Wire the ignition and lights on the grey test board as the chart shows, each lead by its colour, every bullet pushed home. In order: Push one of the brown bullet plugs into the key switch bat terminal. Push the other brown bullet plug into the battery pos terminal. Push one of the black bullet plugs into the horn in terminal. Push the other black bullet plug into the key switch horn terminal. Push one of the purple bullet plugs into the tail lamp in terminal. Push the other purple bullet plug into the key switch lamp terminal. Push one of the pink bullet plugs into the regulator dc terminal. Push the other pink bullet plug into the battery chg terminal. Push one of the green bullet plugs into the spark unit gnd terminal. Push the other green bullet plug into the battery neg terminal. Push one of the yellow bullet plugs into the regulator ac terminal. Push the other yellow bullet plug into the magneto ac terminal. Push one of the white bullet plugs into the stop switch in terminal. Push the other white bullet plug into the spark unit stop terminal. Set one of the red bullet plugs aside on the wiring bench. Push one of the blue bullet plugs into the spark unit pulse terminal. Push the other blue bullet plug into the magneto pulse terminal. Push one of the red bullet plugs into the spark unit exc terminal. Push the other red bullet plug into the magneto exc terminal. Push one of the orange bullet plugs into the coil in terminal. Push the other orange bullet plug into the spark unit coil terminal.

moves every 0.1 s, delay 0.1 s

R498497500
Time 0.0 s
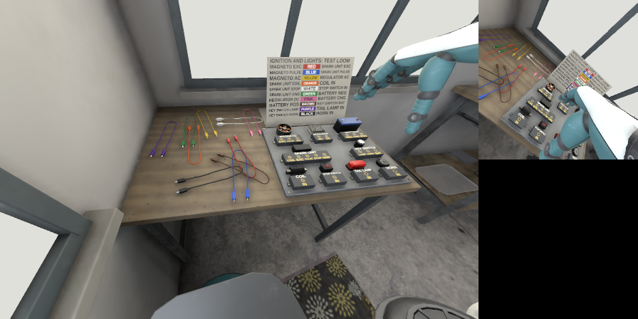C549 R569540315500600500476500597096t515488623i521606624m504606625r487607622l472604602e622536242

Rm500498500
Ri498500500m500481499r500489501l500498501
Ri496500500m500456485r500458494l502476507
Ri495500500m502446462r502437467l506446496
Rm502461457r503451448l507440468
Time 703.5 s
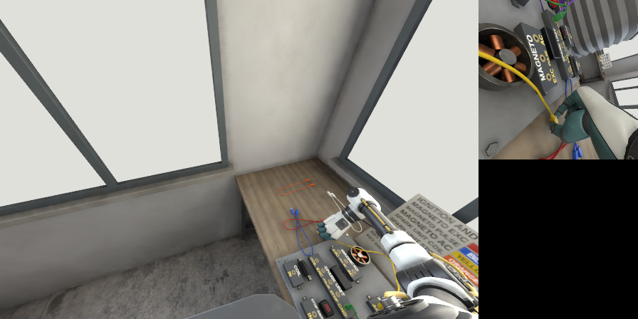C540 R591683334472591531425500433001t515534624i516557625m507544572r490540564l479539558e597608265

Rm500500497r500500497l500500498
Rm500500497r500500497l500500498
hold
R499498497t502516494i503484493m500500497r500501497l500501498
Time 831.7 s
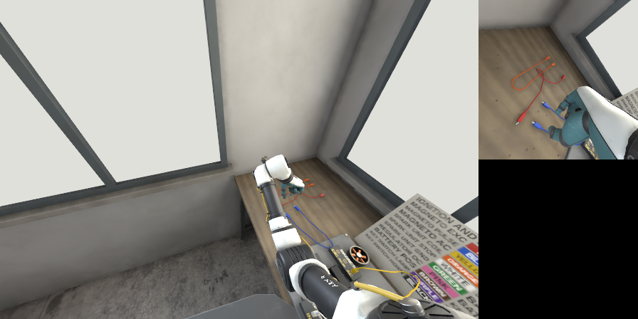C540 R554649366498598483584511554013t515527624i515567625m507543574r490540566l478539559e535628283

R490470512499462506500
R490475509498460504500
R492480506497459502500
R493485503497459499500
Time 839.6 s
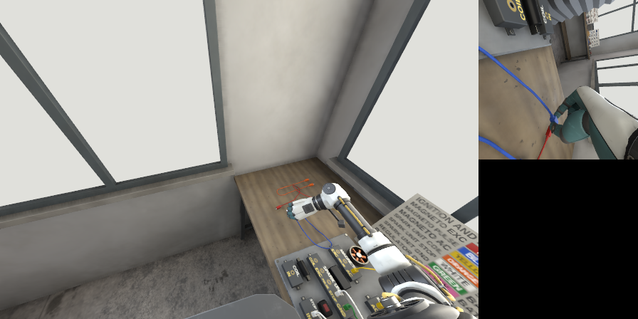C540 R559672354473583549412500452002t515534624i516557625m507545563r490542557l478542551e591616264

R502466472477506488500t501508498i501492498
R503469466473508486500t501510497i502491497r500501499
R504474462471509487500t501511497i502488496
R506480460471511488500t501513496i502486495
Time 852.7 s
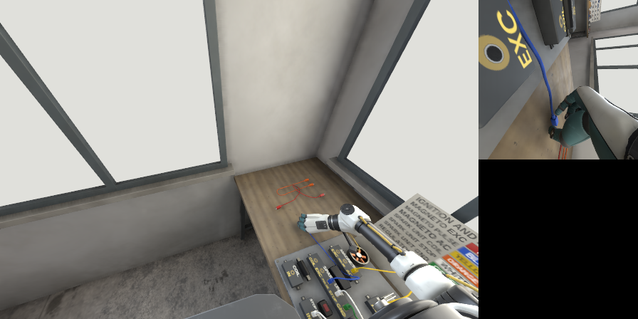C540 R574684348483573566403500474012t515527624i515566626m506543574r490540566l479539559e601608252

Rt500505500i501493500
Rt500506500i501493500
Rt500506500i501493500
Rt500505500i501493500
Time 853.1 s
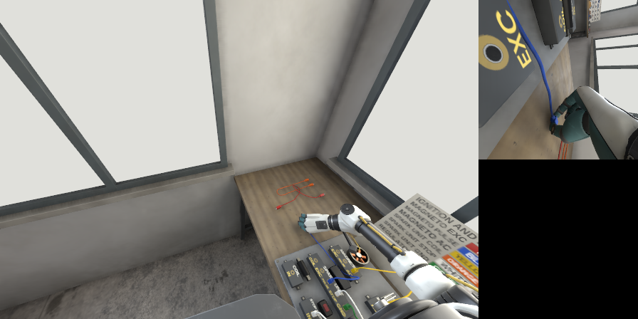C540 R574684348483573566403500474003t515533625i516558626m506543574r490540566l479539559e601608252

Rt501505498i501494498
Rt501510496i502489495m500500498r500501498l500500498
Rt502515494i503484493m500500497r500500497
Rt501511497i502489496m500500497r500500497l501500497
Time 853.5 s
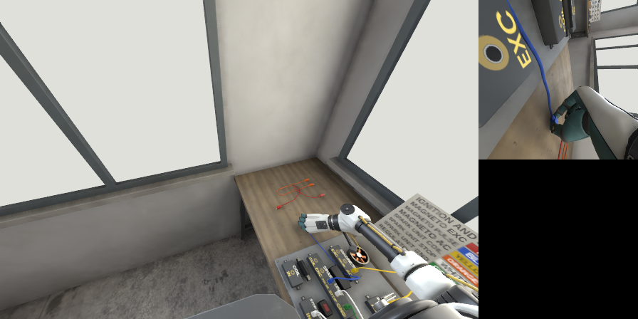C540 R574684348483573566403500474001t515534624i516556626m506543573r490540565l479539558e601608252

Rt501507498i501493498m500500497r500500497
Rm500500497r500500497l500500498
Rm500500497r500500497l500500498
Rm500500497l500500498
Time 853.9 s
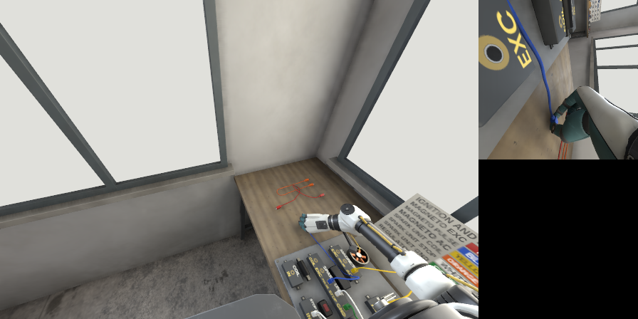C540 R574684348483573566403500474001t515534624i516557626m506544569r491540561l479540556e601608252

Rm500500497r499501498l500501498
hold
R499498498t501509497i501491497m500501498l500501499
R499495498498500499500r500501499l500501498
R500489499495500498500m500501498
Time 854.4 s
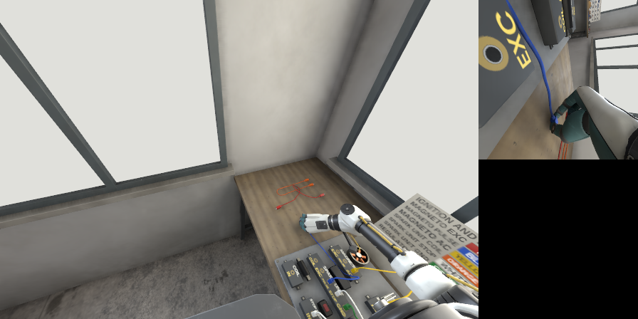C540 R574683348483573566403500474001t515534624i516556626m506544565r490541558l478541553e602608252

R500483500492500498500r500501499
R500476500488500497500r500501499
R501468499483501495500
R502462497478502493500
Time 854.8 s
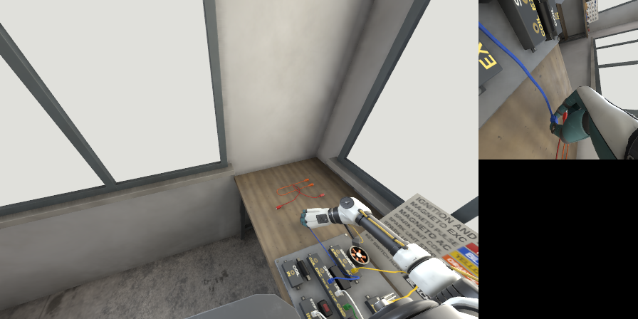C540 R574677348485582555403500474002t515534624i516556626m506545564r490542557l478541552e603605254

R503458494474503493500r500501499
R506459489470505493500
R509461484467508492500t502510497i502490496
R513466478466510493500t502512497i502488496m500500499
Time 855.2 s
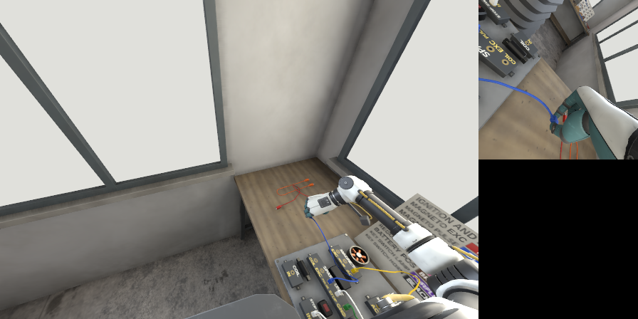C540 R577662344495597522402499479002t515534624i516556626m506545564r490543556l478541551e605599261

R515473472467511494500t502514496i503486495
R519481467469512496500t502516495i503485494
R521489464473512497500t502517494i503483493
R523497463477512499500t502519493i502481492
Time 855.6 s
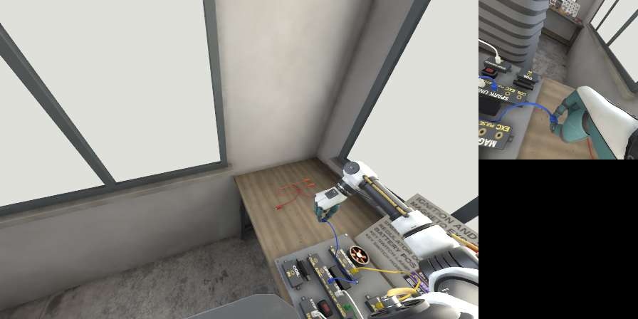C540 R583652332501598479400500494001t515535624i518556626m506545563r490543556l478541551e604597266

R524503462480511500500t502516494i500484493l500500499
R523508464484511500500t503510497i499489496
R521511465486510500500t504508498i500491497
R519513467489509500500
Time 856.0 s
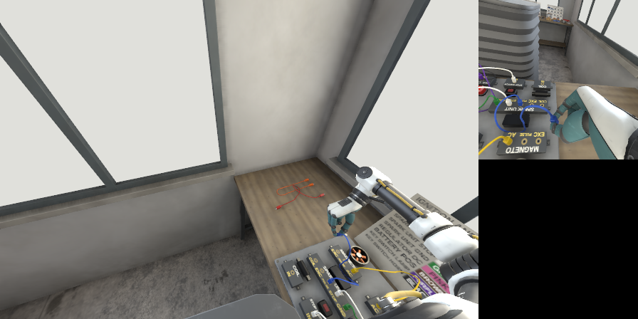C540 R592653318496589454400500509001t515535624i516556626m506545563r490543556l478541551e608591263

R517514469490507501500t502509498
R514515473493506501500i501491497
R511516477494505501500
R508516483496504500500
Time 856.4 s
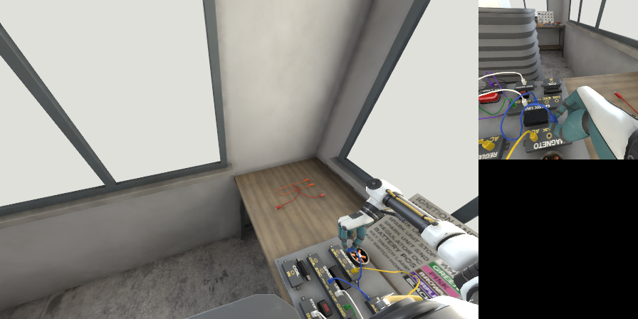C540 R598659308489582444402499519002t516534625i516557626m506545563r490543556l478541551e610589260

R505516488
R502513492499501499500
R500511494
R498507496
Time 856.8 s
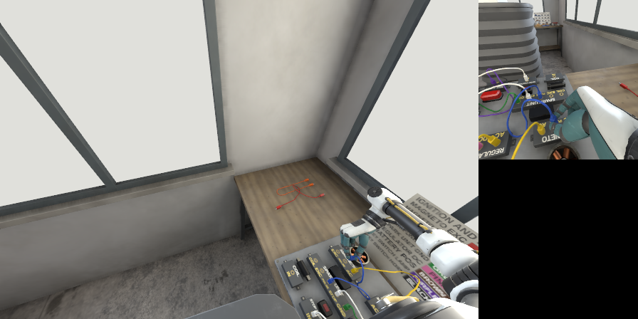C540 R600666304487579441402500521002t516534625i516557626m506545563r490543556l478541551e608595259

R499504497
R499502497
hold
hold
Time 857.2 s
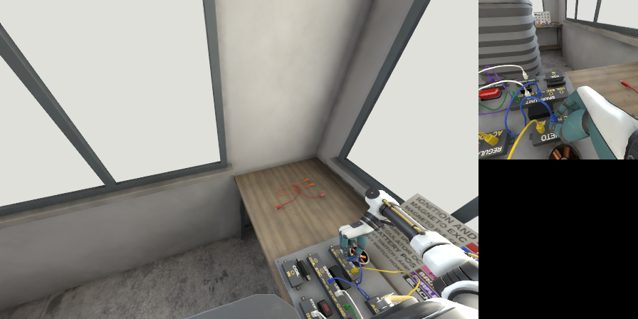C540 R600668304487579441402500521002t516534625i516557626m506545563r490543556l478541551e606598260

R499498496501501500500
hold
hold
R498499497
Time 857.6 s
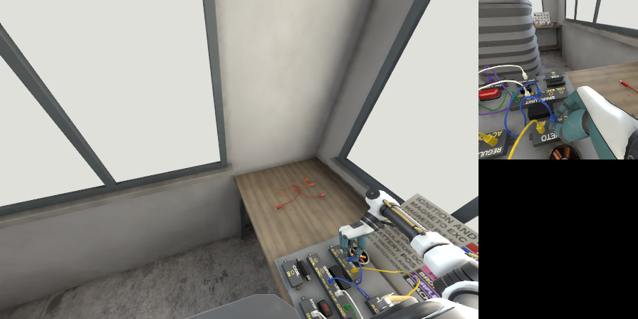C540 R600668304486579441402500522002t516534625i516557626m506545563r490543556l478541551e606598260

R496501498t500508497l501500501
R496503498i501492497m500500501
R496503497r500500501
R497503497
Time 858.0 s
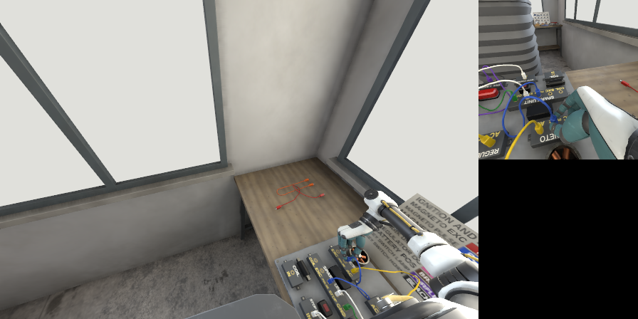C540 R599670305486579441402500522002t515534624i516557626m506545563r490543556l478541551e606599260

R498502497t501507498m500500501l500500501
Ri501492498
hold
hold
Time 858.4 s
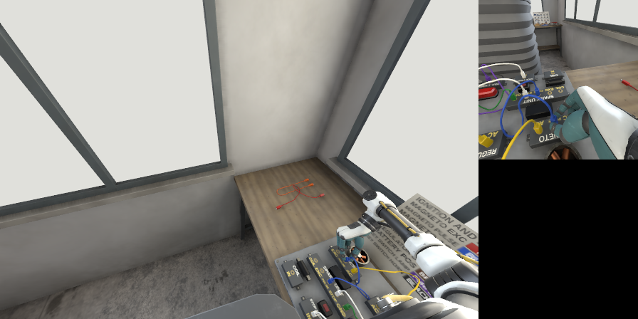C540 R599671305486579441402499522002t515534624i516557626m506545564r490543557l478541552e604600260

Rm500499501
hold
hold
R499498497501500500500t500508498i501490497
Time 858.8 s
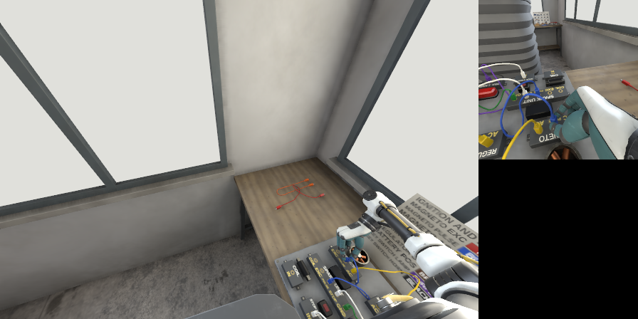C540 R599671305486579441402500522001t516534624i516557626m506544565r490543557l478541552e604600260

R500499497501500501500t501510497i502489496m500501499
R501500498501500502500r500500499l500500499
R501500499501500502500m500501498
R500500499
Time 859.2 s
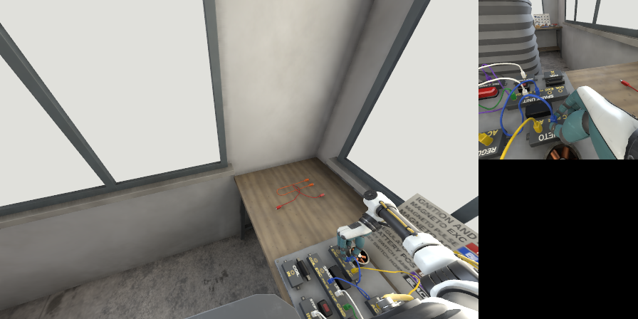C540 R600671305485579441402497522002t516534624i516556626m506545564r490543557l478541552e604601261

R499500497501500500500t500512497i501489496
Rt500514496i502487495
R499499496t501516495i503485494
Rt501518494i503482493
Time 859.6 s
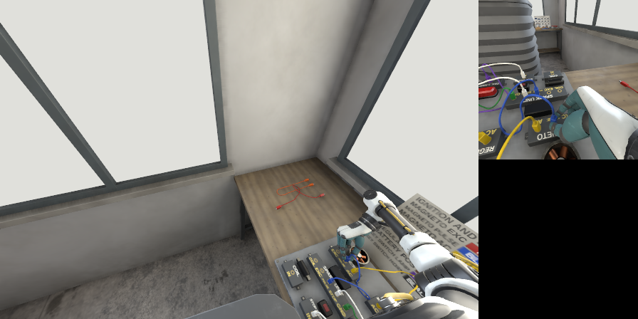C540 R600671306484579441402496521001t516534624i516556626m506545563r490543556l478541551e603602263

Rt501520493i503480492
Rt501521492i503479491
Ri504478490
R499500496t503527488i506472486
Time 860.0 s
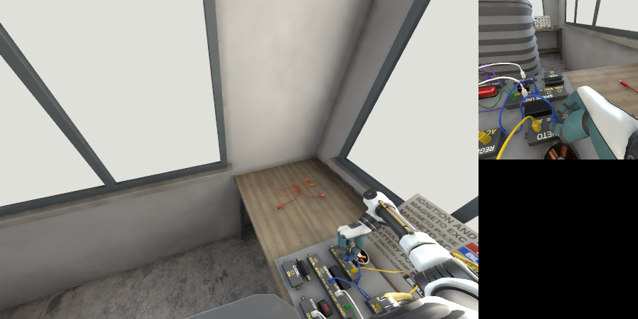C540 R600671306484579441402496521001t516535624i516556626m506545563r490543556l478541551e602602263

R499501496t503529487i505471484
R499502496i505470484
R499504496
hold
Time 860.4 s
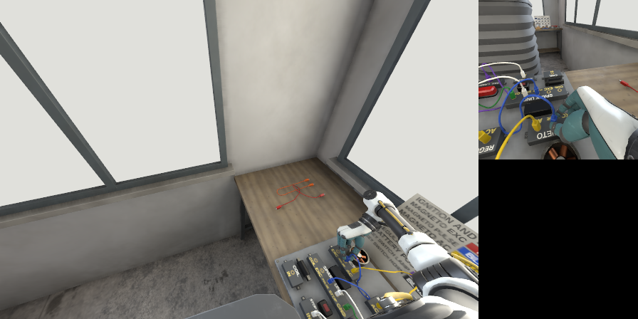C540 R600672306484579441402496521000t516535624i516556626m506545563r490543556l478541551e602603263

R499502495
hold
hold
hold
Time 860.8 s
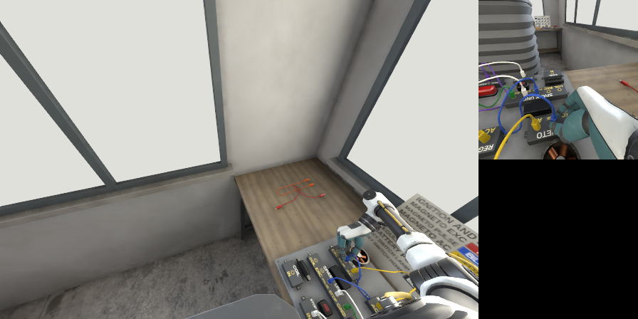C540 R600672306484579441402496521000t516536624i517556626m506545563r490543556l478541551e602604264

R499502495t503534483i507466480
R499503495t503535482i507465479
R498503494
R498503494
R498504494
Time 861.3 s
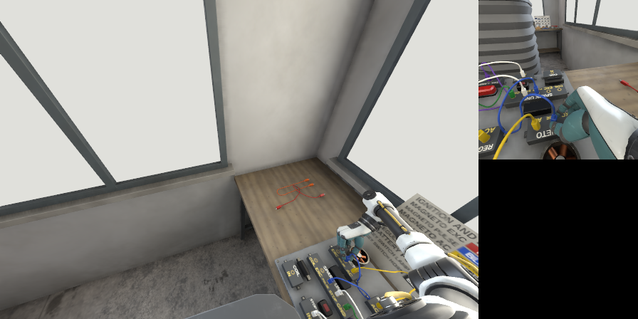C540 R600673306484579441402496521000t516536624i516556626m506545563r490543556l478541551e601604264

R498504494
hold
hold
hold
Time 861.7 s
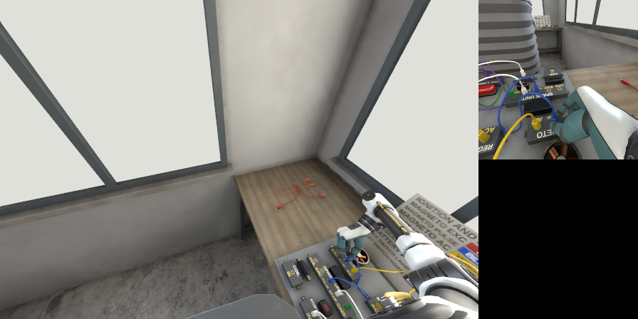C540 R600673306484579441402496521000t516536624i516556626m506545563r490543556l478541551e601604264

R499499495t503532484i507466480r499501499
R499497495t502529486i506469483
R499497496t501527488i505472485
R499496496t502525490i505473487
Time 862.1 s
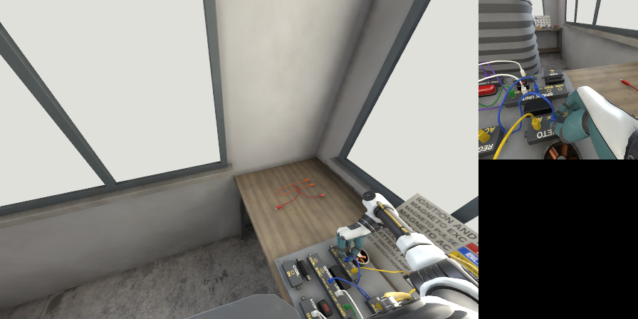C540 R600673306484579441402496521000t515536624i516556626m506545563r490543556l478541551e601604263

Rt501518494i503480492
Rt500510497i501488496m500500499l500501499
Rt501512496i500486494
Rt502514495i498484493l501500500
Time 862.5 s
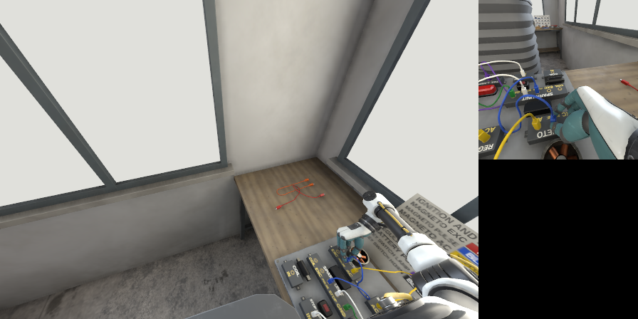C540 R600673305484579441402496522000t514535624i521556626m506545563r489544556l478542551e602603263

Rt503509497i500488495
Rt504509498
Ri501489496m500500501
R498498497t505510497
